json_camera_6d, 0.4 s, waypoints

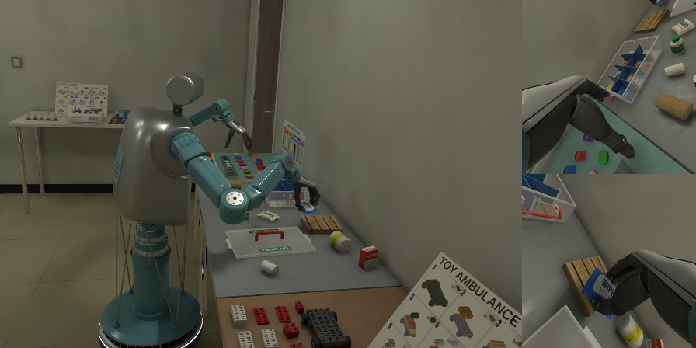R 180 126 1641, 10 97 24, 85 -21 48, 40, tips 15 18 125, 21 73 125, 4 73 125. L -119 -137 2107, -6 95 30, -98 -12 18, 96, tips 15 12 123, 21 -106 124, 4 -106 125. Base. Camera 1482, 7 -95 -30
{"right": {"position": [0.180, 0.126, 1.641], "rotation": [-0.514, -0.158, 0.843, 0.852, -0.209, 0.480], "gripper": 0.040, "thumb": [0.015, 0.018, 0.125], "index": [0.021, 0.073, 0.125], "middle": [0.004, 0.073, 0.125]}, "left": {"position": [-0.119, -0.137, 2.107], "rotation": [-0.203, 0.280, -0.938, -0.977, -0.118, 0.176], "gripper": 0.096, "thumb": [0.015, 0.012, 0.123], "index": [0.021, -0.106, 0.124], "middle": [0.004, -0.106, 0.125]}, "base": [0.000, 0.000, 0.000]}

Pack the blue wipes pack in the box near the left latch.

{"right": {"position": [0.151, 0.089, 1.729], "rotation": [-0.699, -0.134, 0.702, 0.703, -0.310, 0.640], "gripper": 0.037, "thumb": [0.015, 0.019, 0.124], "index": [0.021, 0.072, 0.125], "middle": [0.004, 0.072, 0.125]}, "left": {"position": [-0.119, -0.137, 2.107], "rotation": [-0.203, 0.279, -0.938, -0.977, -0.118, 0.176], "gripper": 0.096, "thumb": [0.015, 0.012, 0.123], "index": [0.021, -0.106, 0.124], "middle": [0.004, -0.106, 0.125]}, "base": [0.000, 0.000, 0.000]}
